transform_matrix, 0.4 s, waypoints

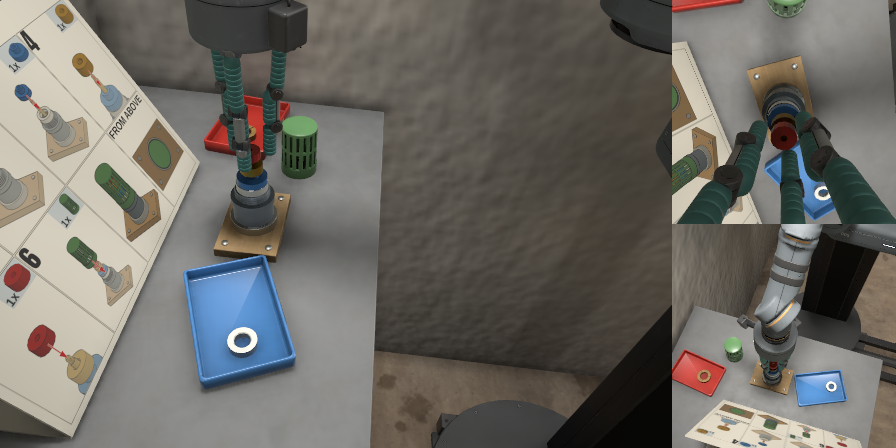R 559 -118 133, 0 0 -100, -88 -47 0, 33. Base. Camera 438 352 485, 2 -71 -70, -99 -9 7
matrix: 0.466 -0.885 0.000 0.559 -0.885 -0.466 -0.001 -0.118 0.001 0.000 -1.000 0.133; gripper: 0.033
base: 0.000 0.000 0.000

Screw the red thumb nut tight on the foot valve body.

matrix: 0.879 -0.478 0.000 0.559 -0.478 -0.879 -0.002 -0.118 0.001 0.002 -1.000 0.133
